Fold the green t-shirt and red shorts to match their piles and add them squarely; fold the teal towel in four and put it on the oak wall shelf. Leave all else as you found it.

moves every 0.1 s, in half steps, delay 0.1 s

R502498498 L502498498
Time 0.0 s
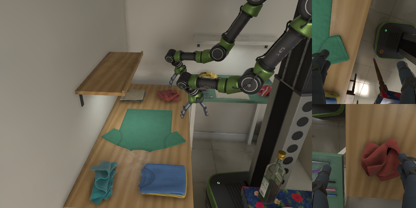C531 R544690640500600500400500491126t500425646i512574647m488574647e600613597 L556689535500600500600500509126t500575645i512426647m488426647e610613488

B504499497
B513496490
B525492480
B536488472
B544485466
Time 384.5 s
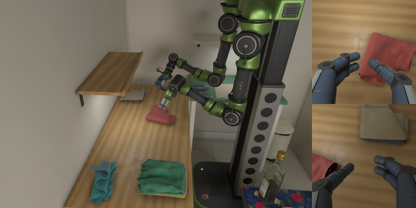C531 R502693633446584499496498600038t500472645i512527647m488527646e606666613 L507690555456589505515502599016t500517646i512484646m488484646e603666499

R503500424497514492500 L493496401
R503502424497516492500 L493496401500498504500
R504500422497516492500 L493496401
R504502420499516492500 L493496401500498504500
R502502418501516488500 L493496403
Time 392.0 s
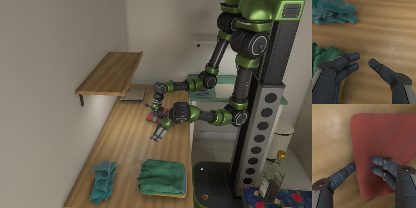C531 R502719566506596529537471588029t500477645i512523647m488523646e586661598 L497687482444583497507508599016t500517646i512484646m488484646e603666500

R505502508t500505500i500495500m500495500
Rt500505500i500495500m500495500
R504500506t500505500i500495500m500495500
R504500506t500505500i500495500m500495500
R503502508t500505500i500494500m500494500
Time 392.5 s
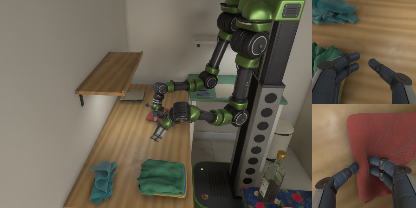C531 R503719568506595529537471588017t500483646i512517647m488517647e586662599 L497687482444583497507508599016t500517646i512484646m488484646e603666500

R505502508t500506500i500494500m500494500
Rt500501499i500493499m500493499
R506504506t500501499i500492499m500492499
Ri500492499m500492499
Ri500492499m500492499
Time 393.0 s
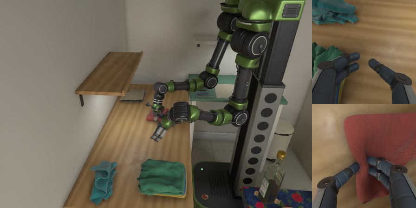C531 R503719569506595529537471588012t500483646i512512648m488513648e587662599 L497687482444583497507508599016t500517646i512484646m488484646e603666500

Ri500491499m500498499
R502502502t500502499i500491498
Rt500506498i500493497m500493497
Rt500515494i500487493m500485494
Rt500523489i500481489m500479491
Rt500524488i500480489m500480490
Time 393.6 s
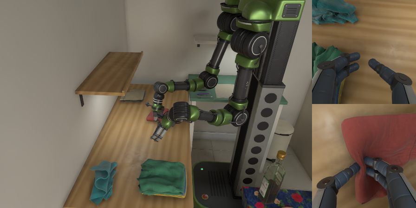C531 R503719569506595529537470588003t500487644i512507647m488507646e587662599 L497687482444583497507508599016t500517646i512484646m488484646e603666500

R502504500t500522489m500481491
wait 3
R504486502502500500500
R506468504506500502500
R507446509512500505500
R509430511516500507500
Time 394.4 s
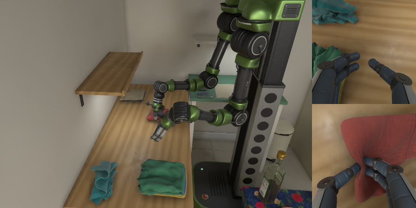C531 R503715570505595532538468587003t500487644i512507647m488507646e587662599 L497687482444583497507508599016t500517646i512484646m488484646e603666500

R511420515517496511500
R513416521519492513500
R514414525519486517500
R514414529521482520500
R516416535523480522500
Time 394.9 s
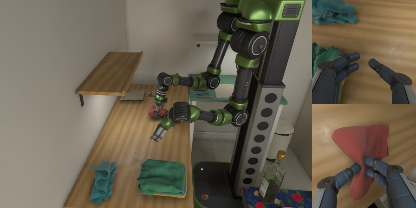C531 R505698574494590544536461585003t500487644i512507647m488507646e591663600 L497687482444583497507508599016t500517646i512484646m488484646e603666500

R515422539523478522500
R515434543523474522500
R513448545519472517500
R509458549517468513500
R504466552514464507500
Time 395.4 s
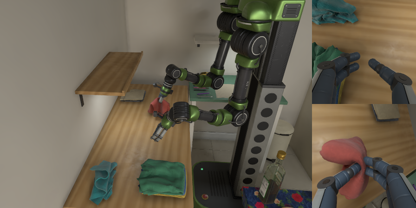C531 R507685583472580553526453585003t500487644i512507647m488507646e599665603 L497687482444583497507508599016t500517646i512484646m488484646e603666500

R502470556514462505500
R500474558512460503500
R498476562512462503500
R495478564510462503500
R493480566512462503500
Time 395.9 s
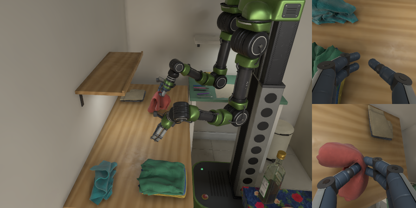C531 R506679596455575548501446584003t500487644i512507647m488506646e605666607 L497687482444583497507508599016t500517646i512484646m488484646e603666500

R491482566512460503500
R491484566512460503500
R489486567512462503500
R489488565512462503500
R489490565514462503500
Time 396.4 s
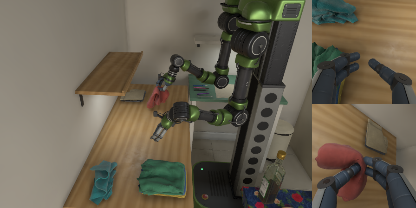C531 R504677609441570540480439577002t500487644i512507647m488506646e609666609 L497687482444583497507508599016t500517646i512484646m488484646e603666500

R487492563518464503500
R485492563520464503500
R481494563522466504500
R479494563522466504500
R477494563522466502500
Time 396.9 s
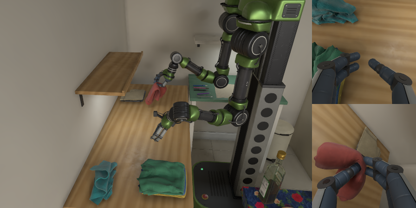C531 R500675621431564533465430562002t500487644i512507647m488506646e609666610 L497687482444583497507508599016t500517646i512484646m488484646e603666500

R475494562522466502500
R473494564522466502500
R471494564522466504500
R469496564522466504500
R467494564522466504500
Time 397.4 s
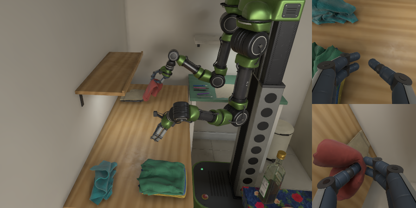C531 R493674635422558523452421538002t500487644i512507647m488506646e604666611 L497687482444583497507508599016t500517646i512484646m488484646e603666500

R463496566522466504500
R461496565522466502500
R461496565524466502500
R461496563522466502500
R468498554520472503500
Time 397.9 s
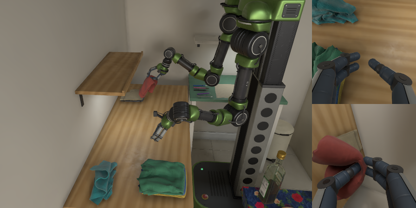C531 R486674647418555514447417515002t500487644i512507647m488506646e596664615 L497687482444583497507508599016t500517646i512484646m488484646e603666500

R475498540514478503500
R486498523
R495496510504494500500
hold
R502498500
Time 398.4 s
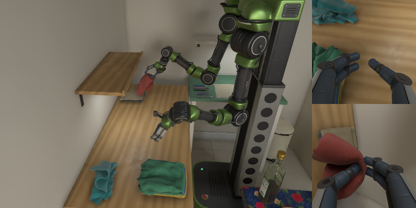C531 R482674652416553509447415505002t500487644i512507647m488506646e593664618 L497687482444583497507508599016t500517646i512484646m488484646e603666500

hold
hold
hold
hold
R502498498
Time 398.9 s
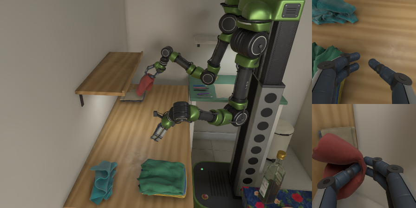C531 R482674652416553509447415505002t500487644i512507647m488506646e593664618 L497687482444583497507508599016t500517646i512484646m488484646e603666500

hold
hold
R502498498
hold
hold
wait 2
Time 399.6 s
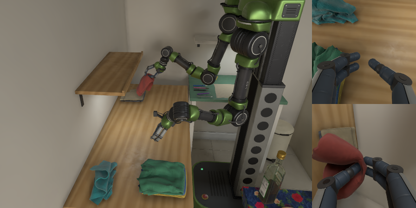C531 R482674652416553509447415505002t500487644i512507647m488506646e593664618 L497687482444583497507508599016t500517646i512484646m488484646e603666500

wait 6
R492496503500500502500
R481494507
R467490510502500504500
R459488513502500506500
R453490513501498508500
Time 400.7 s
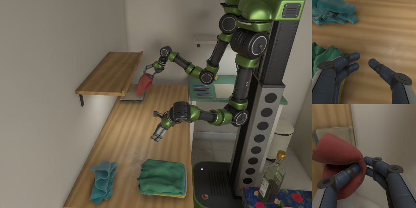C531 R477673654415552509448415505002t500487644i512507647m488506646e589663619 L497687482444583497507508599016t500517646i512484646m488484646e603666500

R451490515
R451492513500500506500
R451492513500500506500
R449494512500500506500
R447496512502500506500
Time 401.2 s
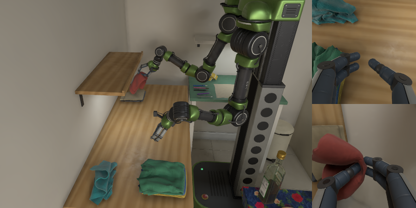C531 R465672657413548508453412505002t500487644i512507647m488506646e582660622 L497687482444583497507508599016t500517646i512484646m488484646e603666500

R443498512502500506500
R439500512
R437500512500500504500
R439500512500500504500
R447500510
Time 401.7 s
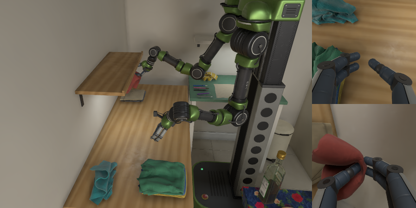C531 R454672659411545509455411505002t500487644i512507647m488506646e573656625 L497687482444583497507508599016t500517646i512484646m488484646e603666500

R457502509
R474510504
R488520503500500498500
R498534500500500496500
R502546498500500494500
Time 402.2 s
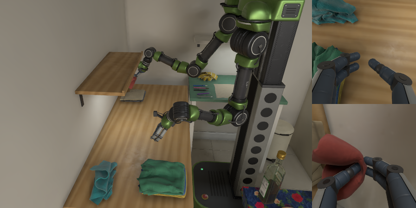C531 R448675660411545509455411505002t500487644i512507647m488506646e568653626 L497687482444583497507508599016t500517646i512484646m488484646e603666500

R510550495501500492500
R519548491499500490500
R529544488499500488500
R533542486499500488500
R535540484499500490500
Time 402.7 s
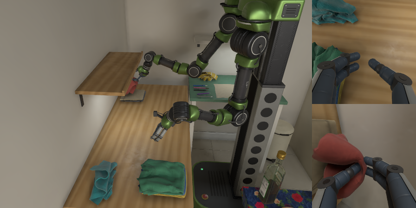C531 R451685659415552508449414505002t500487644i512507647m488506646e570654625 L497687482444583497507508599016t500517646i512484646m488484646e603666500

R533540484501500490500
R533540484501500490500
R531538484501500490500
R529532486499500492500
R523522490
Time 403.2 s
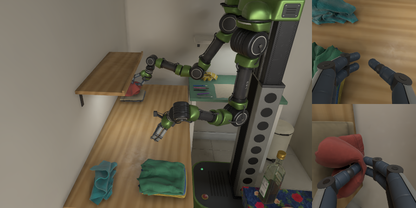C531 R458694656419558508443418505002t500487644i512506646m488506646e574657623 L497687482444583497507508599016t500517646i512484646m488484646e603666500

R514512495
R508506497500500498500
hold
hold
hold
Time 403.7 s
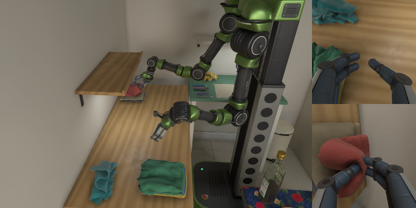C531 R459696655420559508442419506002t500487644i512506646m488506646e575657623 L497687482444583497507508599016t500517646i512484646m488484646e603666500

hold
R504500498500498496500
R508502495498498494500
R513506491499500488500
R517508489497500486500
R517510489499500484500
R519512489497500482500
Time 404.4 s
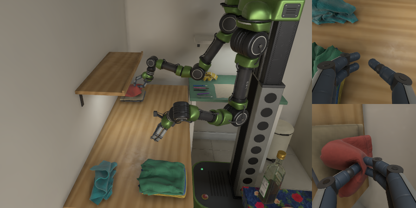C531 R461697653424565507436424506002t500487644i512506646m488506646e574657623 L497687482444583497507508599016t500517646i512484646m488484646e603666500

R519514491497500480500
R519512493498500478500
R517512493498500476500
R516512495498500476500
R516516495498500474500
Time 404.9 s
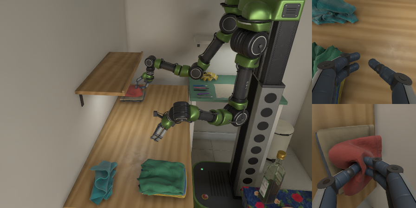C531 R465700652434575506426433508002t500487644i512506646m488506646e570655623 L497687482444583497507508599016t500517646i512484646m488484646e603666500

R516514497498498474500
R514514497498498478500
R512508497499500482500
R508506499
hold
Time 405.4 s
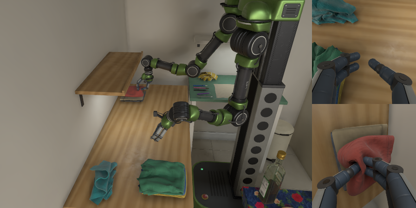C531 R467704651446584505416446508002t500487644i512506646m488506646e565652624 L497687482444583497507508599016t500517646i512484646m488484646e603666500

hold
hold
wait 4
R504496500496500502500 L503500520500506502500t500507500i500493500m500493500
R504494500494500502500 L503500544498512504500t500514500i500486500m500486500
R504492502492500503500 L503502572495522508500
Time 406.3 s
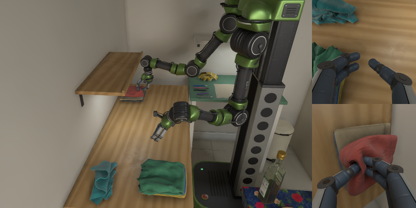C531 R468704651447585504416447509002t500487644i512506646m488506646e565652625 L497687485443582498510509599027t500523646i512479647m488479646e603666500

R502492502490500505500 L504502590493526512500
R502490502487500507500 L503502600493530512500
R502490502487500507500 L503502604493532512500
R502490502487500507500 L501504604493532512500
R502490502488500505500 L501504602493532514500
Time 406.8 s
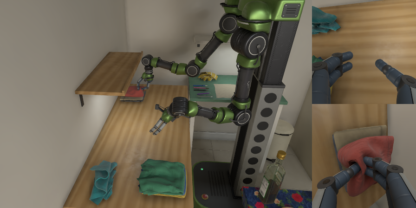C531 R468702652444583498418444513002t500487644i512506646m488506646e566652626 L497688503438578505526515595044t500531646i512470647m488470646e609666501

R504490502488500505500 L499504600493532514500
R504490502487500507500 L499504598493532514500
R504490502487500507500 L499504594493532512500
R502492500487500507500 L497504592493532512500
R502492500488500505500 L496504590493532512500
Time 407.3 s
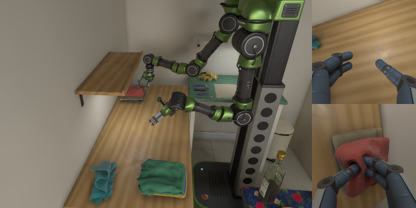C531 R468701652440579491421442518002t500487644i512506646m488506646e567652628 L497689524433573515545523586044t500531646i512470647m488470646e609666499

R502492502488502505500 L496504588493532512500
R504492502488502505500 L496504586493532514500
R504492502488502505500 L496504582495532516500
R504492500490500505500 L496504580495534518500
R502492500490500503500 L494504578495534520500
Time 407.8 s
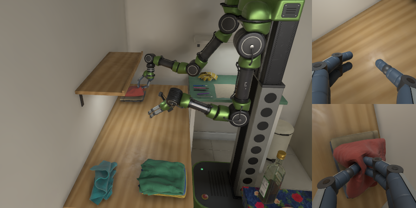C531 R468699653437576485423441524002t500487644i512506646m488506646e568652630 L496690542432568527561532573044t500531646i512470647m488470646e606666499

R502494500492500503500 L492504578494536522500
R502494500490500503500 L493506576494534522500
R504494500492500503500 L493504576494536522500
R504492500490500501500 L493504576494534522500
R504492500492500501500 L493504574494534522500
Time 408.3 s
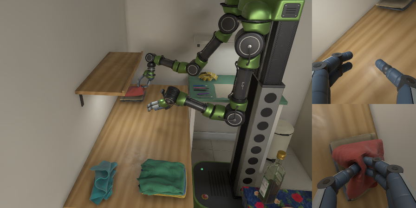C531 R468698653435573480425441528002t500487644i512506646m488506646e569652631 L494691558431559541571545554044t500531646i512470647m488470646e601666500

R502492500490500501500 L493506574494534522500
R502492500492502503500 L491506572494536522500
R502492500492502503500 L489506569494536522500
R504494500492502503500 L489504569494536522500
R504494500490500503500 L489504567494534522500
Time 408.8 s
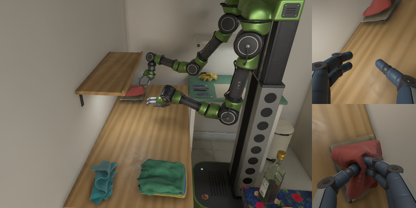C531 R468697653433571476426442533002t500487644i512506646m488506646e569652632 L491692576435549558574560532044t500531646i512470647m488470646e593666503

R504494500490500503500 L489504567492534522500
R504492500490500503500 L487504565492534522500
R504494500492500501500 L487504565493534520500
R502494498492500501500 L485504563495534520500
R502494498492500501500 L486504561495534520500
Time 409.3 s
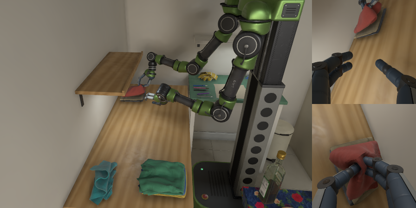C531 R468696653432568471427443537002t500487644i512506646m488506646e569652634 L489693590444544570569571511044t500531646i512470647m488470646e585664509

R502494498490502503500 L484506559494536522500
R504494500490502503500 L486506557494536522500
R504494500490502503500 L484506557494534522500
R504494500492500503500 L484504555494534522500
R504494498492500503500 L482504553492534522500
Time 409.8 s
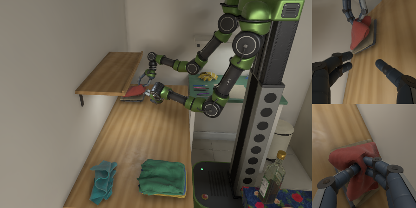C531 R469696653431564467429444542002t500487644i512506646m488506646e569652635 L485695603456539581558581492044t500531646i512470647m488470646e575660516

R504496498492500503500 L482504551492534522500
R504496498492500501500 L482504549492534522500
R504496498492500501500 L485504539495528518500
R504496498494500502500 L488502529497522514500
R504496498 L495500516
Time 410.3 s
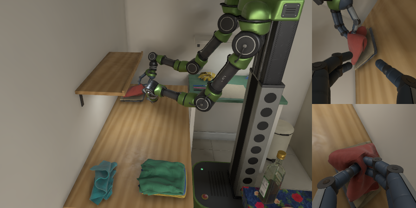C531 R469695653430561464429445545002t500487644i512506646m488506646e570651636 L482696612469537587543587478044t500531646i512470647m488470646e565655522

hold
R502496498 L502498500
hold
hold
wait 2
L500498496
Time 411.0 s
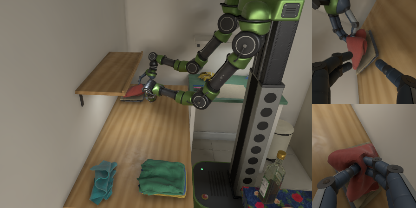C531 R469695654429561464430445545002t500487644i512506646m488506646e570651636 L482696614471537588541588476044t500531646i512470647m488470646e564655523

hold
hold
L502500504500498502500
L501504514500496504500
L502510526500492506500
L501514536500488506500
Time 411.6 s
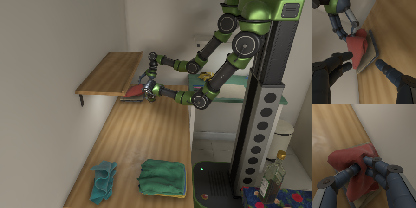C531 R469695654429561464430445545002t500487644i512506646m488506646e570651636 L481696615470537588540589477044t500531646i512470647m488470646e565655524

L501518540499486508500
L499518542499486508500
L499518542499486508500
L501516542501486508500
L501518542501484508500
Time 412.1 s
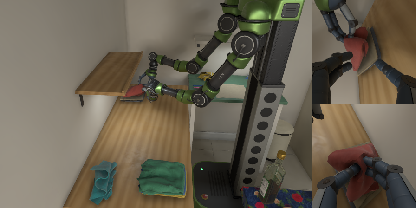C531 R469695654429561464430445545002t500487644i512506646m488506646e570651636 L481701625459535584537591480044t500531646i512470647m488470646e565653528

L501516540501486508500
L500512534499488508500
L500510524500492506500
L501506514500494504500
hold
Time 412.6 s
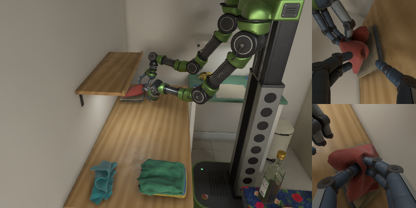C531 R469695654429561464430445545002t500487644i512506646m488506646e570651636 L480704631451533581534593483044t500531646i512470647m488470646e565652533

L502498500
hold
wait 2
L500498500
L498498504
L495500508
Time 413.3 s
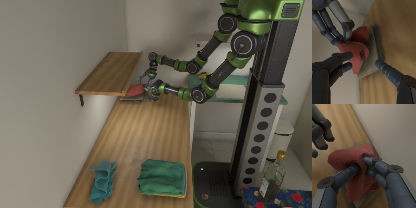C531 R469695654429561464430445545002t500487644i512506646m488506646e570651636 L480704632450532580534593484044t500531646i512470647m488470646e565651533

L495500512
L495500512
L495500512
L495498510
L495500510
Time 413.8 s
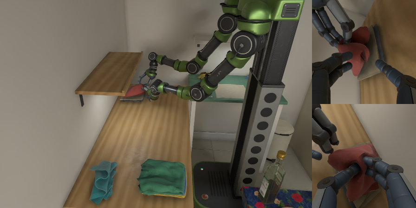C531 R469695654429561464430445545002t500487644i512506646m488506646e570651636 L478704635450532580534593484044t500531646i512470647m488470646e563649536

L495500510
L495500512
L493498512
L495500510
L495500510
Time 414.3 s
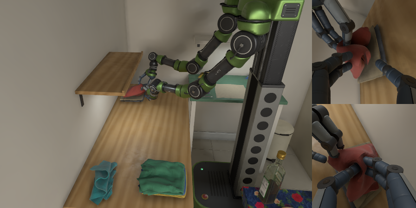C531 R469695654429561464430445545002t500487644i512506646m488506646e570651636 L477705637450532580534593484044t500531646i512470647m488470646e560646539

L495498510
L493498510
L493498510
L495498510
L498500506
